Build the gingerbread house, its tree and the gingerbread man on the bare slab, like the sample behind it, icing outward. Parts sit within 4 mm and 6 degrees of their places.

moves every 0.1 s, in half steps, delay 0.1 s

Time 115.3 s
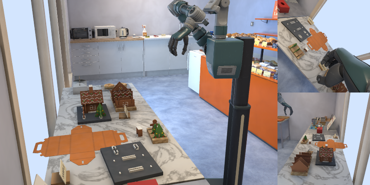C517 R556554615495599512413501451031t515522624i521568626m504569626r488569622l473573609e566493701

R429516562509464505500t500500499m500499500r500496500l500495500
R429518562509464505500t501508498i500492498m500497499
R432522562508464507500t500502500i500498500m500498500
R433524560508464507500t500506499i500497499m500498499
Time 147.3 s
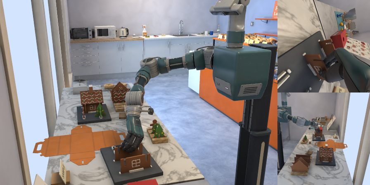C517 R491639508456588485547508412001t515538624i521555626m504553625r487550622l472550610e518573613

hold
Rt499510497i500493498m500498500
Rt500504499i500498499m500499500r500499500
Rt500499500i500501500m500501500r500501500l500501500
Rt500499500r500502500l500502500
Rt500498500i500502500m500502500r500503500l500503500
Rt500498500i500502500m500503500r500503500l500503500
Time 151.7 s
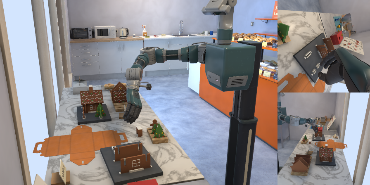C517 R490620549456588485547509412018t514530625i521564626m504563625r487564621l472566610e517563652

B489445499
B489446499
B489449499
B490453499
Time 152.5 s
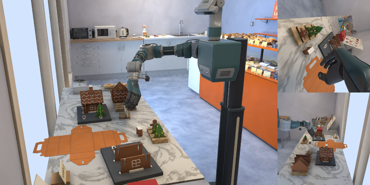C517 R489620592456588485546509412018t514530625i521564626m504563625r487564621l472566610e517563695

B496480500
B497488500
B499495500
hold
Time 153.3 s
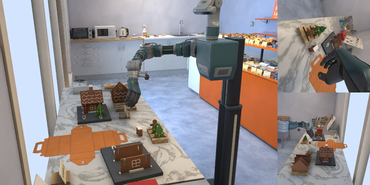C517 R489620599456588485546509412018t514530625i521564626m504563625r487564621l472566610e517563705

R496478521
R488474542498502499500
R485476563497504498500
R480480584497504498500
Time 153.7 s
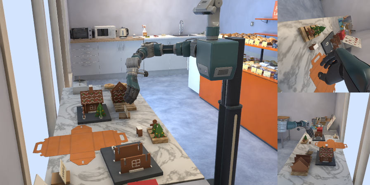C517 R486615608456588485545507411018t514530625i521564626m504563625r487564621l472566610e519562714

R477484596497504498500e535498573
R475486599497506498500
R474486601497506498500
R476490600497504498500
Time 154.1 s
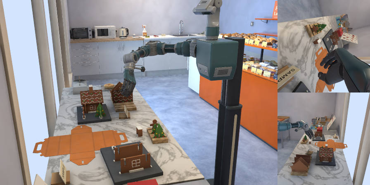C517 R481612630457589484542504409018t514530625i521564626m504563625r487564621l472566610e529562730

R475492602497504498500
R477494603497506498500e547498554
R477494603497506498500
R478494601497504498500
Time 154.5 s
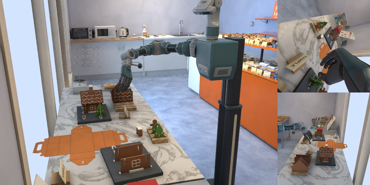C517 R476611652457589482538500408018t514530625i521564626m504563625r487564621l472566610e539562742

R478496601497504498500
R480496602498506499500
R480498602498506499500
R482496603497504498500e532494524
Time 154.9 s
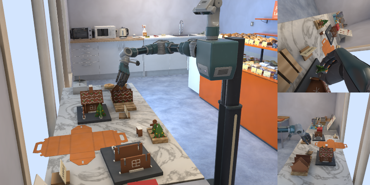C517 R471610675457589482535497406018t514530625i521564626m504563625r487564621l472566610e548563749

R482498603497504498500
R482498603497506498500
R484502603497506498500
R484500603
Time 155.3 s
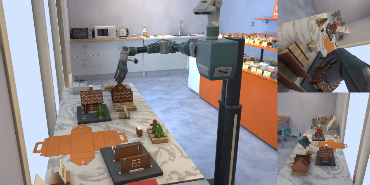C517 R467610695458589480532494406018t514530625i521564626m504563625r487564621l472566610e552563752

R484502603498504499500
R485502601497506498500
R487504595496506500500e493498496
R491506581
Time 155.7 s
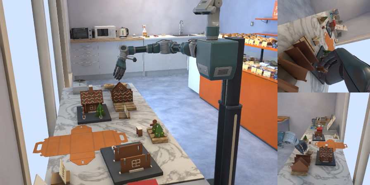C517 R463611717458588479529491405018t514530625i521564626m504563625r487564621l472566610e554563753

R493504566500502500500
R496508545501502498500
R500508528500502500500
R502504513
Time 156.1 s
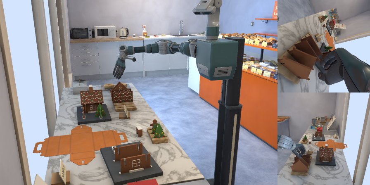C517 R461613731458588478527489404018t514530625i521564626m504563625r487564621l472566610e552564752

hold
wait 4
R502498497
hold
hold
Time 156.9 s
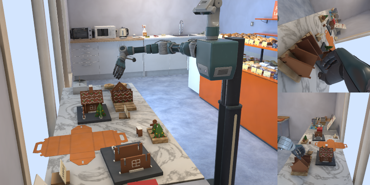C517 R461613731458588478527490404018t514530625i521564626m504563625r487564621l472566610e551564752

hold
R505510499
R505526499502500501500
R504538500
R505544499
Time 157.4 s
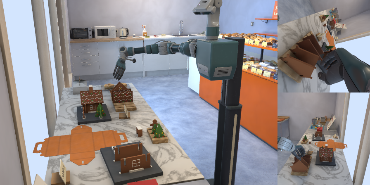C517 R461617731458588479527490404018t514530625i521564626m504563625r487564621l472566610e551565751

R505548499
R504546498
R504546498
R504544498
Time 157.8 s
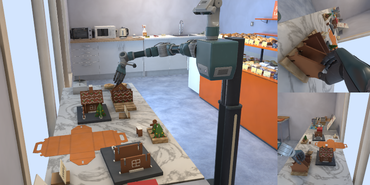C517 R461627731458588479527490404018t514530625i521564626m504563625r487564621l472566610e550569750

R504536498
R503524499
R503512499
hold
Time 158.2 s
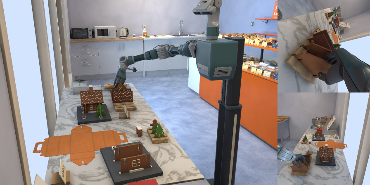C517 R461635731458588479527490404018t514530625i521564626m504563625r487564621l472566610e549572749

hold
Rt501504500i500495500m500497500r500498500l500496500
Rt501506500i500493500m500495500r500496500l500494500
Ri500493499r500496500l500494500
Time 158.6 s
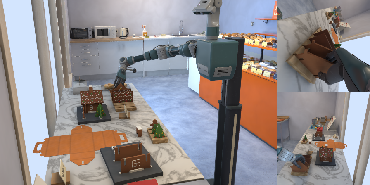C517 R461635731458588479527490404015t515532625i521562626m504562625r487563621l472564610e549572749

Rt500505500i500493499m500495500r500496500l500494500
Rt500505500i500493500m500495500r500495500l500494500
Rt500505500i500495500m500495500l500494499
Rt500500499i500500499m500495500r500495500
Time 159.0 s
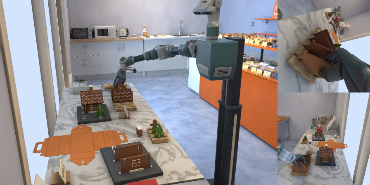C517 R461635731458588479527490404004t515537625i522555627m504556626r487557621l472556610e549572749

Rt500506498i499494498m500499499r500493500l500495500
Rt501514495i499492496m500499498r500492500l500496500
Rt502520493i499489496m500498498
R505496496t502521493r501497499
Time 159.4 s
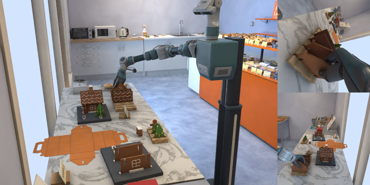C517 R461635731458588479527490404002t515536625i521553626m504554625r487552622l472551609e549572749

R504486498r501495498
R502476497t502520493
R502468497t502519493i499489496e500484500
R504464498
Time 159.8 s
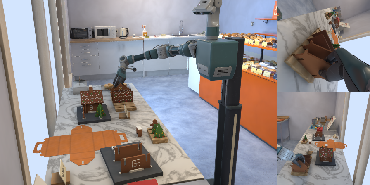C517 R461631731458588479527490404001t515538625i522554626m504554625r486551623l472550609e550570750

R504466498
R504474498501502498500
hold
hold
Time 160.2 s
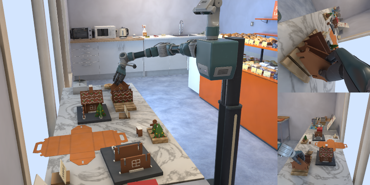C517 R461626731458589480526491404001t516538625i522554627m504553625r487550622l472550609e551567751

R504498498
Rt500518493i498487495r501496498
R504494498
R503482499
R503464499
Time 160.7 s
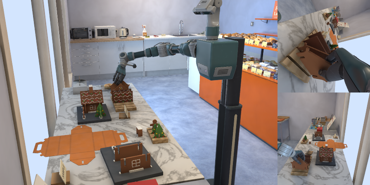C517 R461626731458589480526491404001t516538625i521555627m504553625r487550622l472550609e551567751

R504442498
R504424498
R502416497
R502412497
